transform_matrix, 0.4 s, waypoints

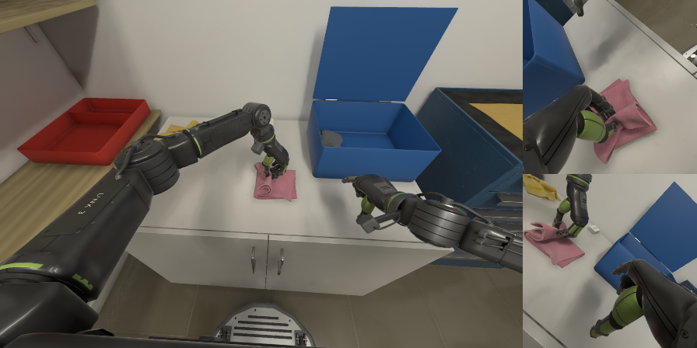R 421 -235 121, 28 7 -96, 93 21 29, 72, tips 15 -12 123, 15 105 124, 6 44 75, -10 40 67, -21 39 60. L 550 -5 67, -3 29 -96, 1 96 29, 5, tips 16 -39 123, 21 -59 125, 4 -60 124, -12 -55 122, -28 -57 109. Base. Head 3 49. Camera 101 2 582, 66 3 -75, 5 -100 0
right matrix: -0.217 0.934 0.282 0.421 0.976 0.206 0.069 -0.235 0.007 0.290 -0.957 0.121; gripper: 0.072; thumb: 0.015 -0.012 0.123; index: 0.015 0.105 0.124; middle: 0.006 0.044 0.075; ring: -0.010 0.040 0.067; little: -0.021 0.039 0.060
left matrix: -0.999 0.011 -0.030 0.550 0.002 0.958 0.286 -0.005 0.032 0.286 -0.958 0.067; gripper: 0.005; thumb: 0.016 -0.039 0.123; index: 0.021 -0.059 0.125; middle: 0.004 -0.060 0.124; ring: -0.012 -0.055 0.122; little: -0.028 -0.057 0.109
base: 0.000 0.000 0.000
head: 0.049 0.850

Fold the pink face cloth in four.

right matrix: -0.218 0.934 0.282 0.421 0.976 0.206 0.069 -0.235 0.006 0.291 -0.957 0.121; index: 0.016 0.106 0.123; middle: 0.006 0.044 0.074; ring: -0.009 0.040 0.067; little: -0.021 0.039 0.061
left matrix: -1.000 0.012 -0.027 0.550 0.002 0.945 0.327 -0.019 0.030 0.327 -0.945 0.050; gripper: 0.000; thumb: 0.016 -0.050 0.120; index: 0.020 -0.052 0.123; middle: 0.004 -0.058 0.124
base: 0.000 0.001 0.000
head: 0.048 0.850
